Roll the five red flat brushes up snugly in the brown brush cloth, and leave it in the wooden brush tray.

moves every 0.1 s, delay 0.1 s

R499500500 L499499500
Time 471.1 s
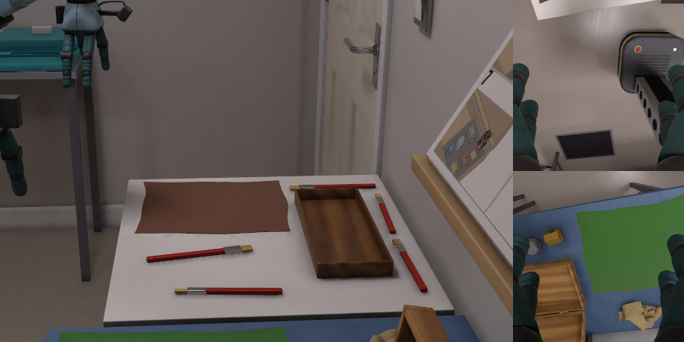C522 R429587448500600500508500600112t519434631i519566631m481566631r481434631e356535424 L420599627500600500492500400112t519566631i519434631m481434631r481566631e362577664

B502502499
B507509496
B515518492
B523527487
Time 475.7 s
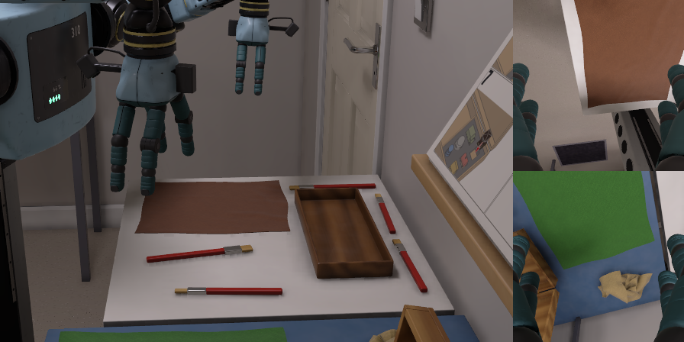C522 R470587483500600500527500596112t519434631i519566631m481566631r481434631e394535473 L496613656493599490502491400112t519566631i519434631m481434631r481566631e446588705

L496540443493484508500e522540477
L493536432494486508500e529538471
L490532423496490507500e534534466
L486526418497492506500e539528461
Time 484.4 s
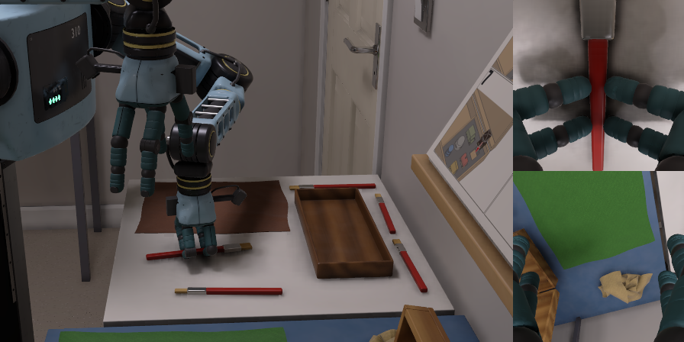C522 R470587482500600500527500596112t519434631i519566631m481566631r481434631e394535473 L474670577500600500525500403008t519512608i519487608m481487608r481512608e483610653

L501467509499493500500
L506461522499482500500
L511464539500470500500
L516475553500460500500
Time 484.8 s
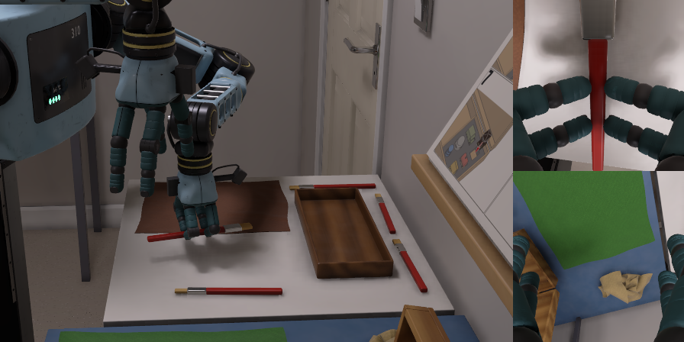C522 R470588482500600500527500596112t519434631i519566631m481566631r481434631e394535473 L475660580500600499534499406008t519512608i519487608m481487608r481512608e484607655

L518486564500455500500
L519494569500452500500
L520498571501451500500
L521500571501451501500
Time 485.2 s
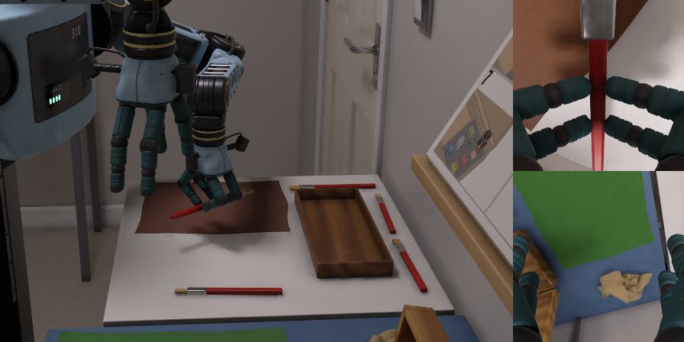C522 R470587482500600500527500596112t519434631i519566631m481566631r481434631e394535473 L480655599501600499573499431008t519512608i519487608m481487608r481512608e480603673

L520502569501452501500
L519505567501454500500
L517511559501458500500
L514520548501464500500
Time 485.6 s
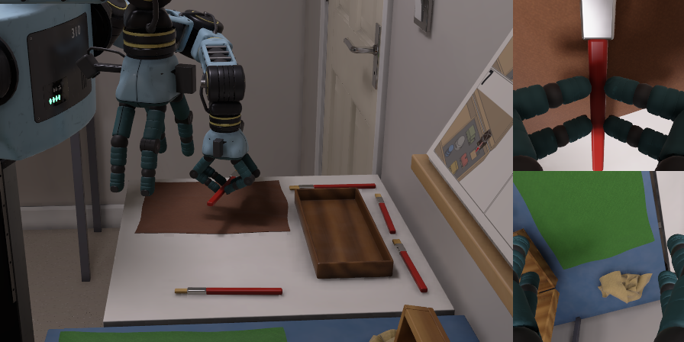C522 R470587482500600500527500596112t519434631i519566631m481566631r481434631e394535473 L486656620500600499597500476008t519512608i519487608m481487608r481512608e468595692

L510528534500473500500
L505531520
L502529510
L500524504
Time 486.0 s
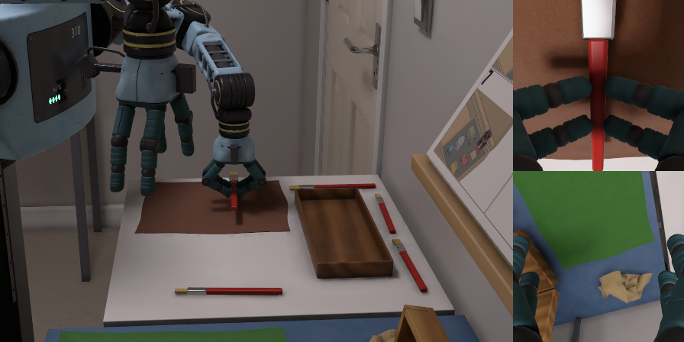C522 R470587482500600500527500596112t519434631i519566631m481566631r481434631e394535473 L490664630500600499600500504008t519512608i519487608m481487608r481512608e460590699

L499517502
hold
hold
L499501500
